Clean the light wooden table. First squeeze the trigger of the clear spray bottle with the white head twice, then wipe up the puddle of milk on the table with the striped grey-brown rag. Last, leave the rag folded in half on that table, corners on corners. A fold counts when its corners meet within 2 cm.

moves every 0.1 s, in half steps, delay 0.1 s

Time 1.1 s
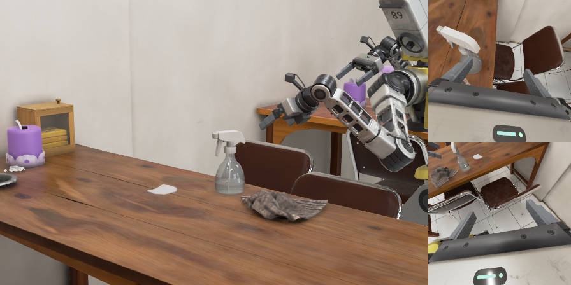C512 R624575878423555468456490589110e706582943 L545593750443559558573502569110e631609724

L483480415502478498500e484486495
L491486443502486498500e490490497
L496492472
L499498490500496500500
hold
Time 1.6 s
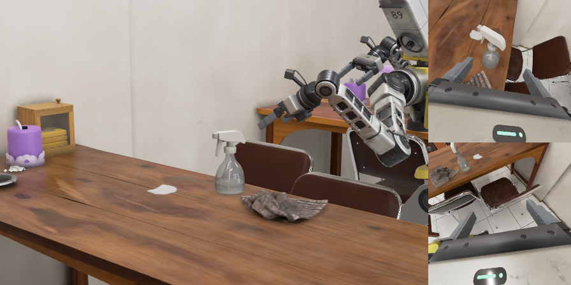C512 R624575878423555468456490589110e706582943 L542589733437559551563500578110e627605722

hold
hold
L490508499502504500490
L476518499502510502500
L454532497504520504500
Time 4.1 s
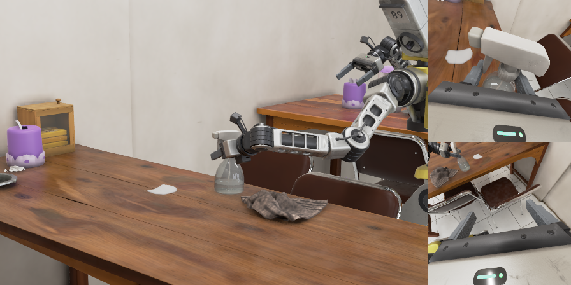C512 R624575878423555468456490589110e706582943 L507617751453541578585500552062e600604733

hold
hold
hold
L500500500500500500524
hold
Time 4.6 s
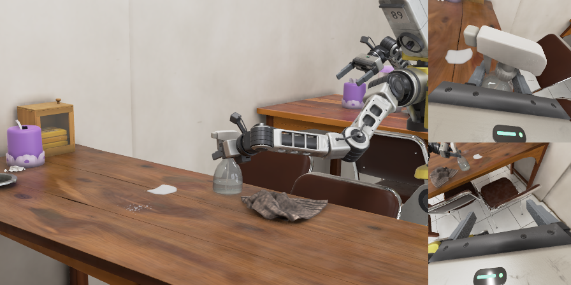C512 R624575878423555468456490589110e706582943 L507617751453541578585500552052e600604733

hold
hold
hold
hold
L500500500500500500469
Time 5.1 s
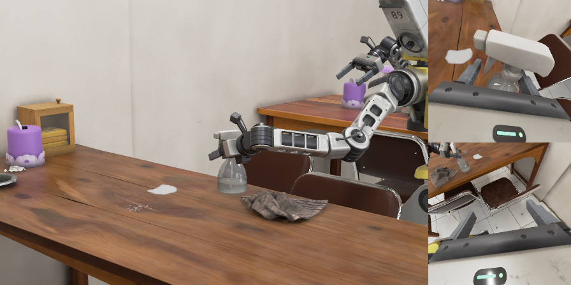C512 R624575878423555468456490589110e706582943 L507617751453541578585500552076e600604733

hold
hold
hold
hold
L500498500
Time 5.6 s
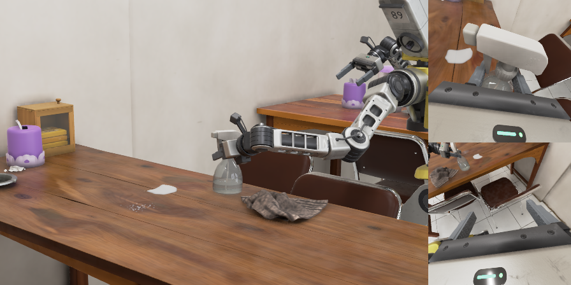C512 R624575878423555468456490589110e706582943 L507617751453541578585500552052e600604733

hold
L500498500500500500490
hold
hold
hold
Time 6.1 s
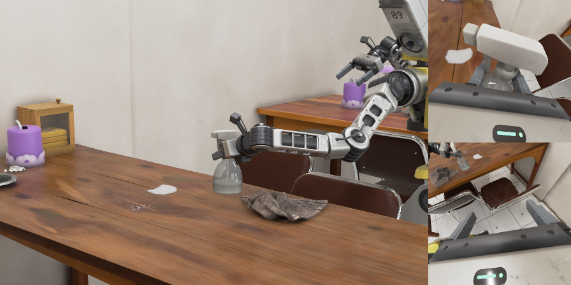C512 R624575878423555468456490589110e706582943 L507617751453541578585500552051e600604733

L500498500500500500540
hold
hold
hold
hold
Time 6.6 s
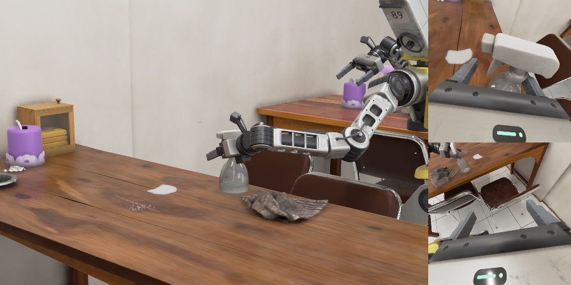C512 R624575878423555468456490589110e706582943 L507616751453541578586500552092e600604733

hold
hold
L507502488
L516502473
L531502452
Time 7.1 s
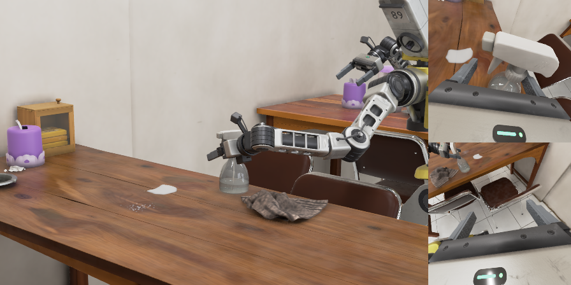C512 R624575878423555468456490589110e706582943 L507616750453541578585500552092e600604732

L542502434
L546508429496498498500
L546516435492494494500
L541528452485488489500
L536538470479484485500
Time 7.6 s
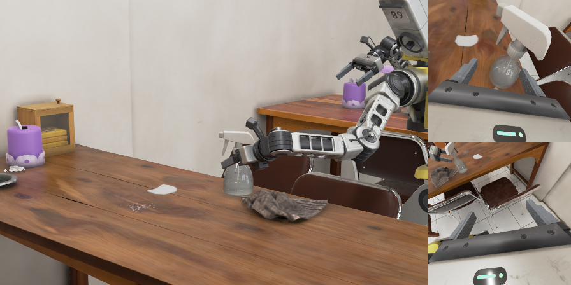C512 R624575878423555468456490589110e706582943 L519619733451545575584499555091e606603728

L531544482477482483500
L527546488477480483500
L521546491481484485500e536516496
L514544497487488489500
L504540500492494494500
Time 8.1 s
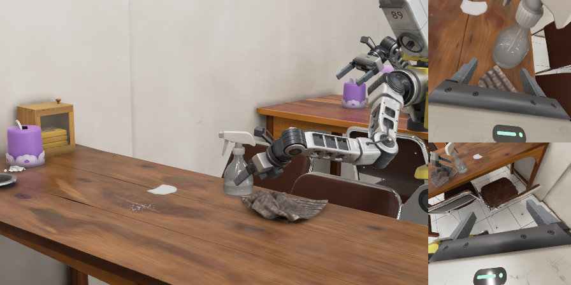C512 R624575878423555468456490589110e706582943 L526631728449565556574500567091e619607725

L500534502
L498520502
hold
hold
L498498504502504500519
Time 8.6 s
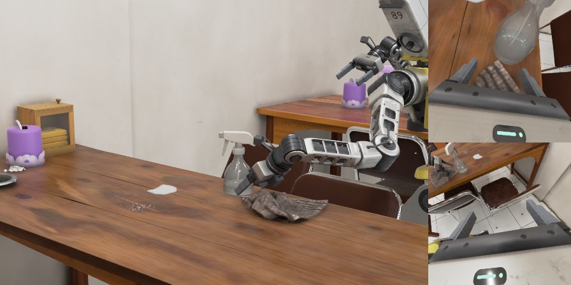C512 R624575878423555468456490589110e706582943 L526637729449567554573500569091e620609726

L498500508504508502500
L495502514506514504500
L493502522506520506500
L488502529508526506500
L486502531510528507500
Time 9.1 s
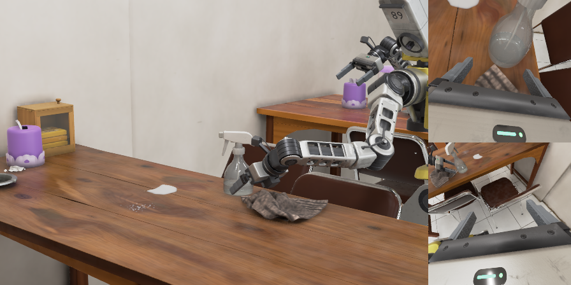C512 R624575878423555468456490589110e706582943 L525637733454563563581500559110e617609727

L484502535510522507500
L482502539508514504500
L481502543506508502500
L479502543504504502500
L482502535504500502500
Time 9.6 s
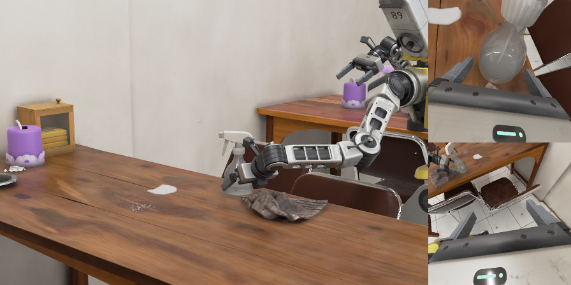C512 R624575878423555468456490589110e706582943 L521637742462557573589500546110e608608730

L486500525504500502500
L493500514
hold
hold
hold
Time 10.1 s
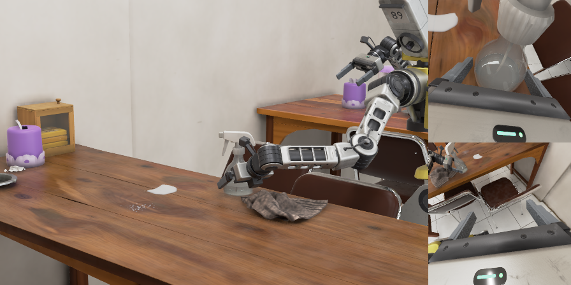C512 R624575878423555468456490589110e706582943 L518638748462554575589500546110e606609732

L500500500500500500497
hold
L500500500500500500497
hold
L500500498500500500497
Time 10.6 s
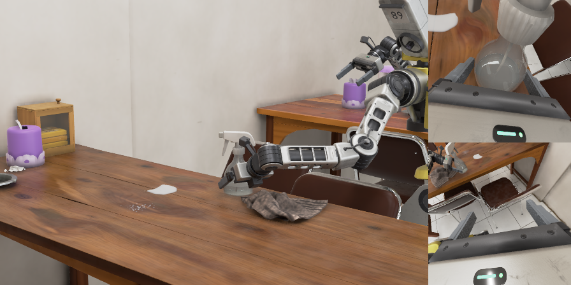C512 R624575878423555468456490589110e706582943 L518638748462554575589500546104e606609732

hold
L500500500500500500497
hold
L500500500500500500497
hold
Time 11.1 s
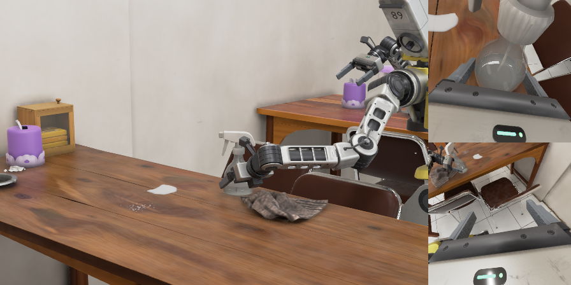C512 R624575878423555468456490589110e706582943 L518638747462554575589500546095e606609732

L500500500500500500497
hold
L500500500500500500497
hold
L500500500500500500497
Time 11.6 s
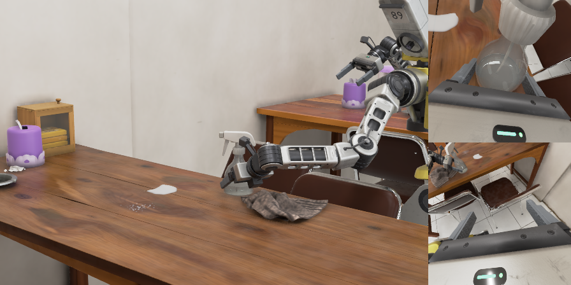C512 R624575878423555468456490589110e706582943 L518638747462554575589500546091e606609732

hold
L500500500500500500497
hold
L500500500500500500497
hold
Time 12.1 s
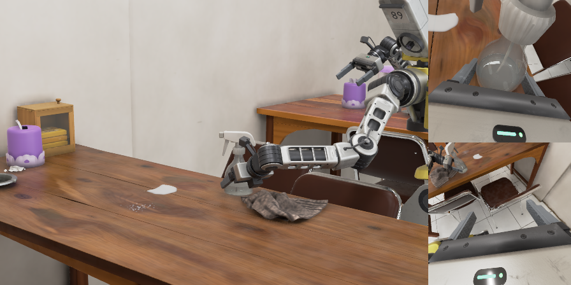C512 R624575878423555468456490589110e706582943 L518638747462554575589500546088e606609732

L500500500500500500497
L500500502500498500500
L498498502500494500497
L494494502500488500500
L490492503500482500497
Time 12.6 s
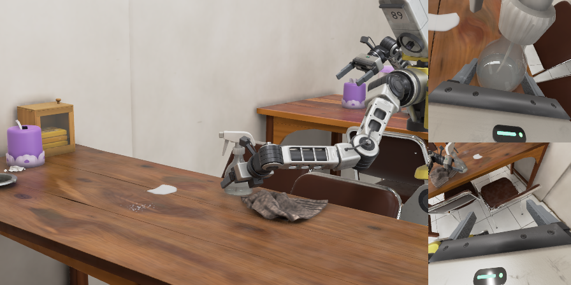C512 R624575878423555468456490589110e706582943 L517638748459555573587500549087e607610732

L486492505500474500500
L484494505500468500500
L484494503500466500500
L484496505500466500497
L484498505500468502500e524520505
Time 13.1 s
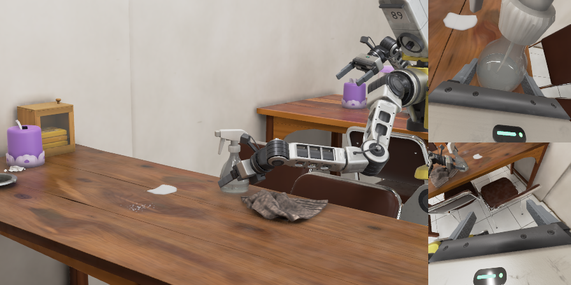C512 R624575878423556468456490589110e706582943 L514636749444555562574500567087e615614731

L486502503500472502500
L490504503502478502500
L494506502500486500500
L498506500500492500500
hold
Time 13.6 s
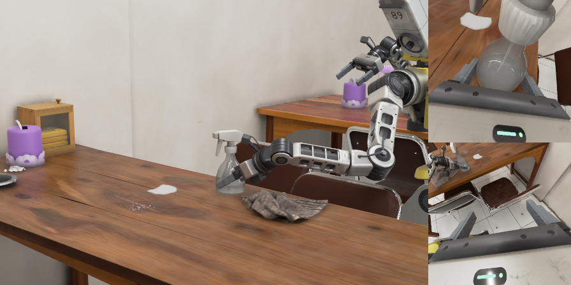C512 R624575878423556468456490589110e706582943 L510637749431555547556500583087e619618732

hold
hold
L500500500500500500523
hold
hold
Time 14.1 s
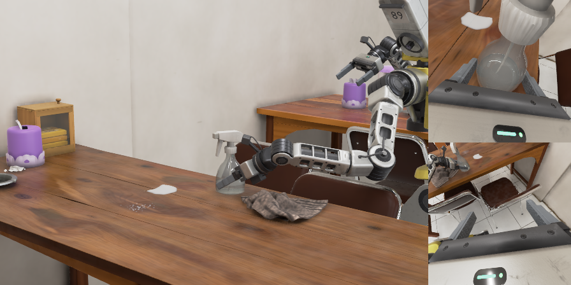C512 R624575878423555468456490589110e706582943 L510637749430554546555500583107e620618732

hold
hold
hold
L508500495500502498500
L519500487498502498500
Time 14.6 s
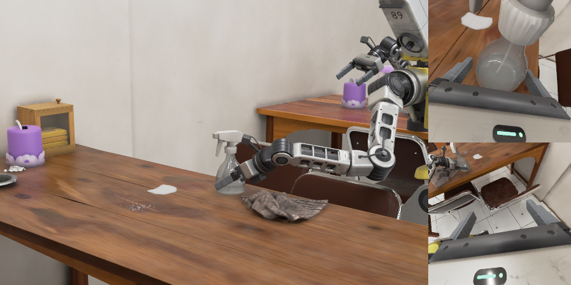C512 R624575878423555468456490589110e706582943 L510637749430554546555500583110e620618732

L538500474498504498500
L552500463496508496500
L551498449493514492500
L542500438491520487500
L528500440491522487500
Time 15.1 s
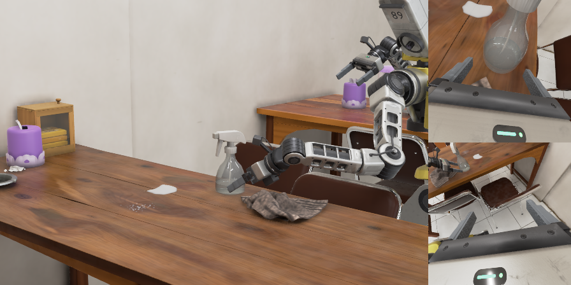C512 R624575878423555468456490589110e706582943 L521637740437560549562501578110e626616729

L517500447493522490500
L510500463494516494500
L505500478496510496500
L503500490
hold
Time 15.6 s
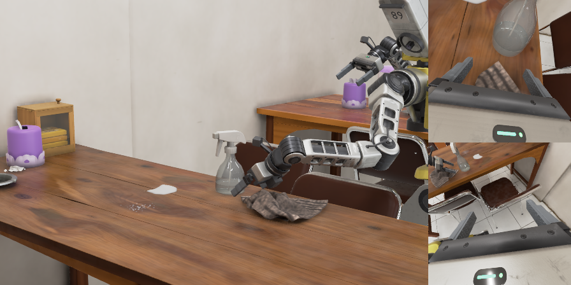C512 R624575878423555468456490589110e706582943 L525637729449567555573500568110e620608726

hold
hold
L498502502500500500460
L498506502500500500460
L496510504498500500460
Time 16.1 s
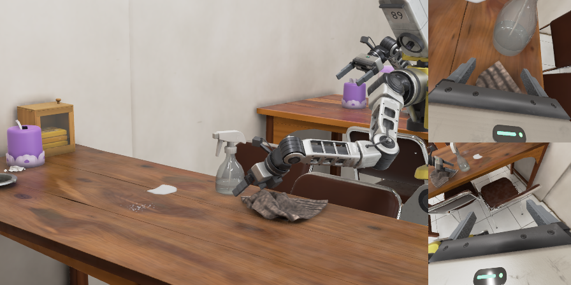C512 R624575878423555468456490589110e706582943 L525638729449567554573500568083e620608725

L496512504498500500474
L496512504500500500500
L496510502
L498510502
L498512502
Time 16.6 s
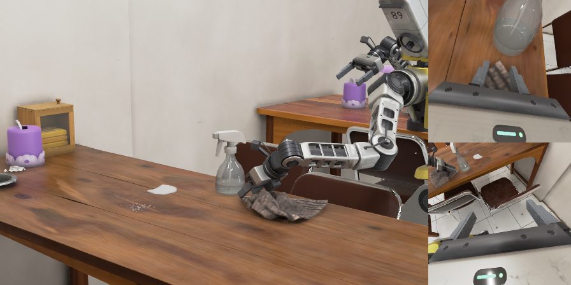C512 R624575878423555468456490589110e706582943 L524640730449567554573500568044e619609726

L500514500
L498512500
L498514502
L500500500
hold
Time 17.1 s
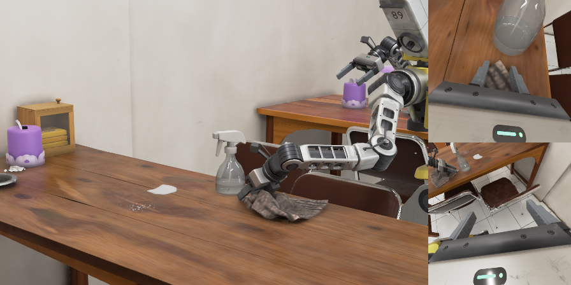C512 R624575878423555468456490589110e706582943 L523642730449566554573500568044e619609727

L500502500
hold
hold
hold
L500504500500500500490
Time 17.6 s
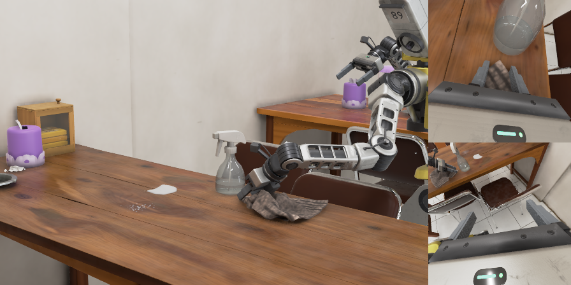C512 R624575878423555468456490589110e706582943 L524642730449567554573500568044e619609726

L502506498500500500490
L502506498500500500490
L500506498500500498490
L500506498500500498490
L500504498498500500490
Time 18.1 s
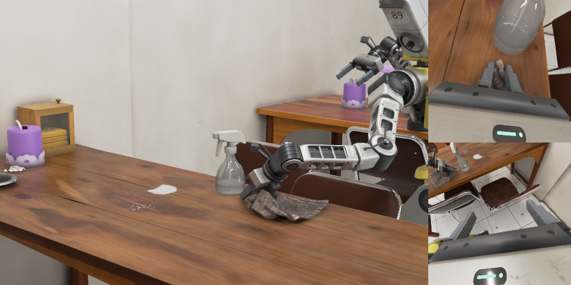C512 R624575878423555468456490589110e706582943 L524642730449567555573500568015e619609727

L500504498498500500493
L500506498500500498493
L500506500500500498495
hold
hold
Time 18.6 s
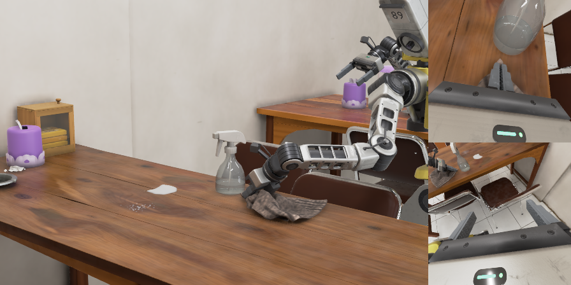C512 R624575878423555468456490589110e706582943 L524642730449567555573500568003e619609727

L500496496498496502500
L500484492498490506500
L501464488499484512500
L499444484499478516500
L499432480499472520500
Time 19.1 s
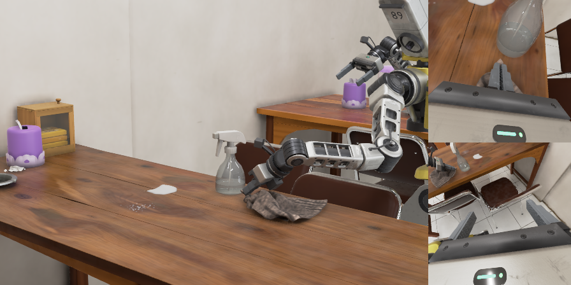C512 R624575878423556468456490589110e706582943 L524637728441564549567505574003e623610726

L497426478499468522500
L497424476499468522500
L495422476499470522500
L490422473501470524500
L482422473503470524500
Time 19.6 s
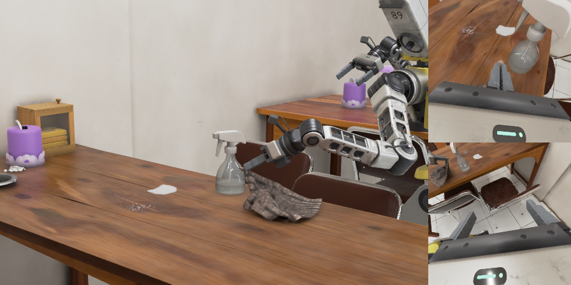C512 R624575878423555468456490589110e706582943 L523617722419551529542517589003e633612725

L472422470504470526500
L462422470506470526500e476508507
L450422467510472527500
L440422468512476527500
L433428474514476527500
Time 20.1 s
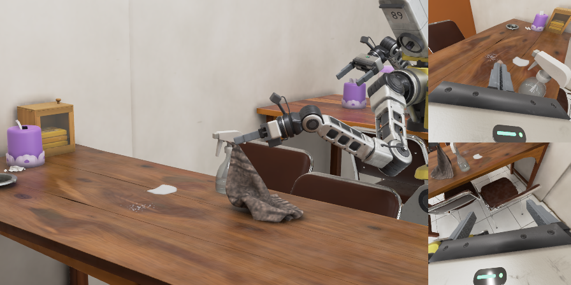C512 R624575878423555468456490589110e706582943 L513596714404529508513517598003e629613726

L425432485514474527500
L416438503517474523500
L409446520519478521500
L407456540521482517500
L408464554523484513500
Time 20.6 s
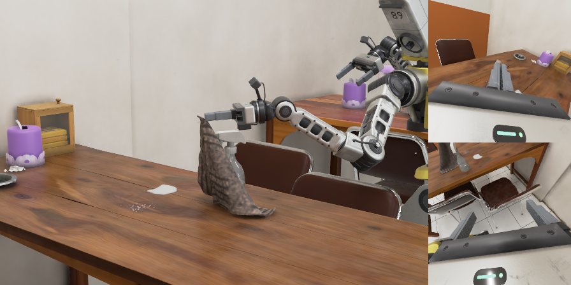C512 R624575878423555468456490589110e706582943 L491579714401508490490501600002e611610730

L414472565524490507500
L419478575524494505500
L425484584522498499500
L430490588518498495500
L439500584515496491500
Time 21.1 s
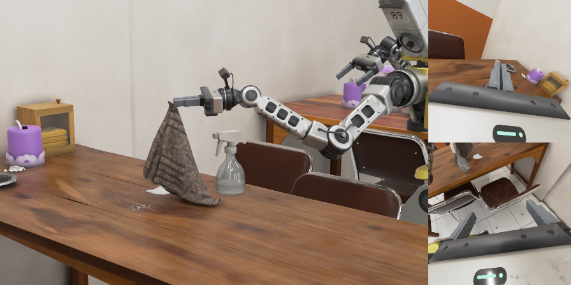C512 R624575878423555468456490589110e706582943 L470572733401506484484480597002e590604741

L447514579515494487500e454452527
L462536562513490481500e470438506
L477560541511484477500e480440499
L491580519512478473500e482458507
L499588510512474471500e479478521
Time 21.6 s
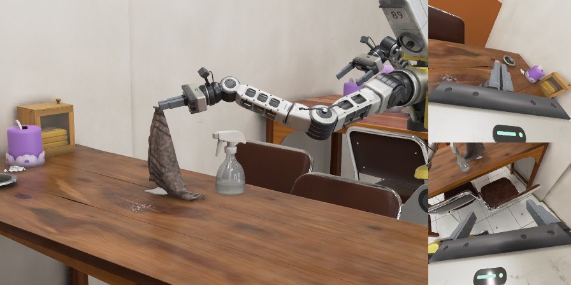C512 R624575878423555468456490589110e706582943 L459581749406522476470473592002e579590746

L504592506510474471500e476494533
L504594508508474472500e475504543
L503602510502480472500e475508545
L503610510496486472500e479514547
L504616508490494473500e483512541
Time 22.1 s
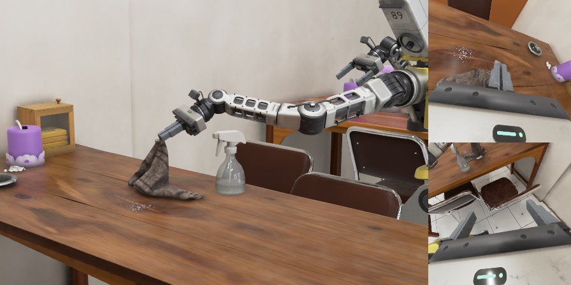C512 R624575878423555468456490589110e706582943 L460606751421546459445479581002e573589755

L502616506485502477500e488510535
L502602504485506481500e490510531
L502586504487506485500e490510533
L502560502493504490500e492506526
L502538502e493502516
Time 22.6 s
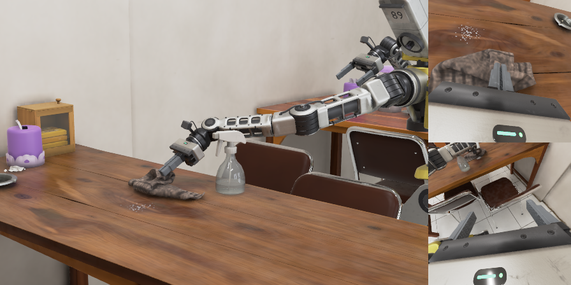C512 R624575878423555468456490589110e706582943 L460633752429554454445499583002e570592765

L502518500
L500508502498500500500
hold
hold
hold
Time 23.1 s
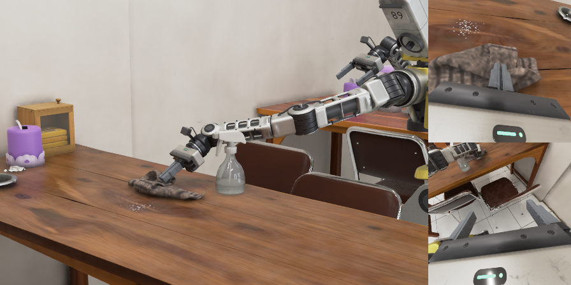C512 R624575878423555468456490589110e706582943 L460636752430554454445500584002e569592767

hold
L496502500500502500500
L490504501500506502500
L480504507498514504500
L473502510496518504500
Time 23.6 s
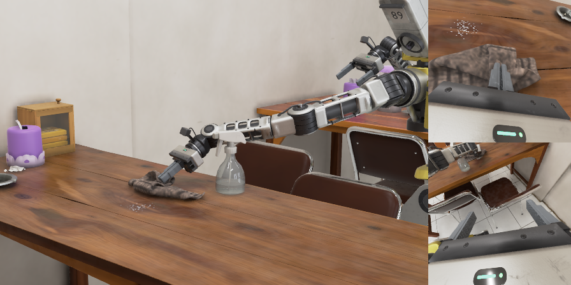C512 R624575878423555468456490589110e706582943 L459636753428553456448499585002e569592768

L481502517498514504500
L492502526500508502500
L510504531500500498500
L526504532502492496500
L539504518502488496500
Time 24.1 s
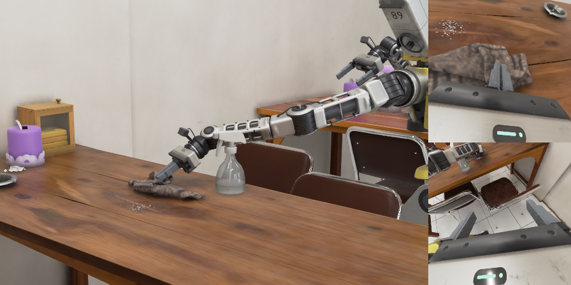C512 R624575878423555468456490589110e706582943 L458637759424552461454500589002e569593769

L546506503502486496500
L541504482500486496500
L530502468500490498500
L513502457498496500500
L497504454498500504500
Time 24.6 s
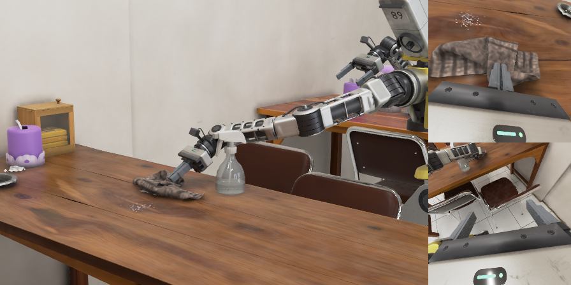C512 R624575878423555468456490589110e706582943 L467638756430554454445500583002e572592759

L480506461498506504500
L466506470496512504500
L457506485496514504500
L454506503498514504500
L462504524500512502500
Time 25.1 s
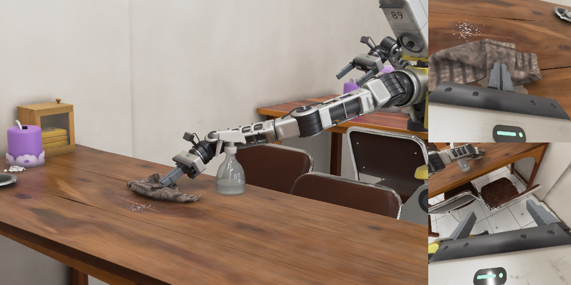C512 R624575878423555468456490589110e706582943 L460639748424550458452500587002e571593762

L476504539500508498500
L493504546502502496500
L511504547504494494500
L520506537502490494500
L518504529502492494500
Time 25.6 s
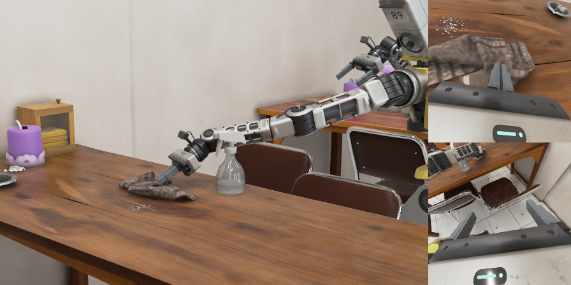C512 R624575878423555468456490589110e706582943 L457639757425552460452499588002e568594771

L511504519502494496500
L506502506
hold
hold
hold
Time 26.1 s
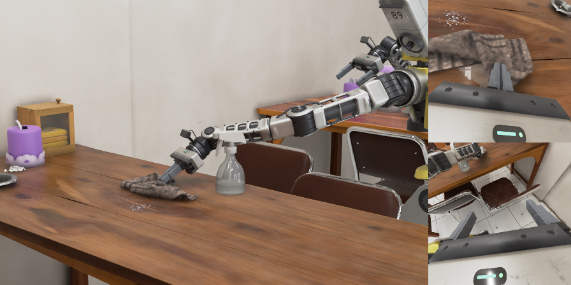C512 R624575878423555468456490589110e706582943 L459639760428554457449499586002e569594771

L504504502500498498500
L512506505500494496500
L528506508502486496500
L542506507502478494500
L548506499502470494500
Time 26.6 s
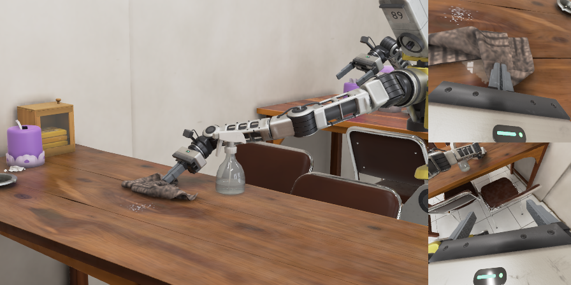C512 R624575878423555468456490589110e706582943 L463640761431556453443499582002e569594769

L549506487502464494500
L544506473502462496500
L534506462502464498500
L517506455500470498500
L497506452498478500500
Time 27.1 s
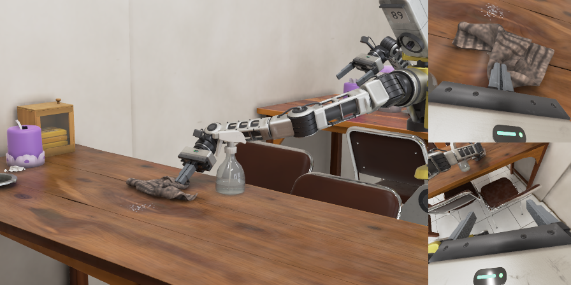C512 R624575878423555468456490589110e706582943 L473640757448558438423500564002e569594769

L481506457496492502500
L468506466494506504500
L461506478494518504500
L459504489496528504500
L458506497498534504500
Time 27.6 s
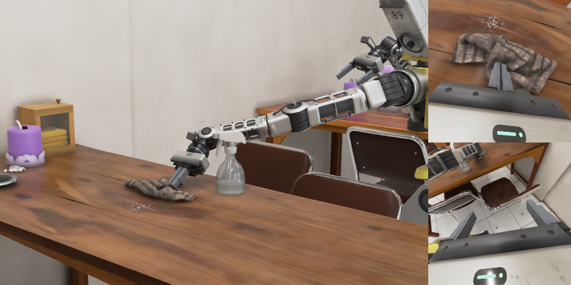C512 R624575878423555468456490589110e706582943 L467640748446554435423500564002e566593783

L458506505498536502500
L461506516498538502500
L464506526498536502500
L474506528500530502500
L486506537502522500500
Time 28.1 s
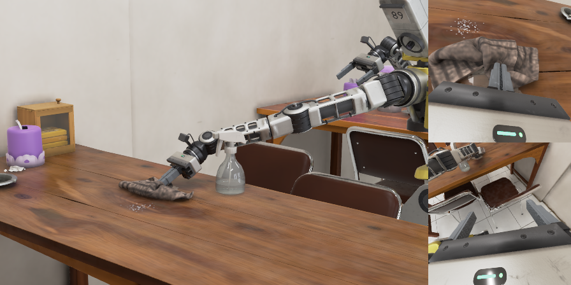C512 R624575878423555468456490589110e706582943 L457640751428551454446501584002e566593780

L504506534502508496500
L522508533504494494500
L537508522506480492500
L548508505506470492500
L551508493504468492500
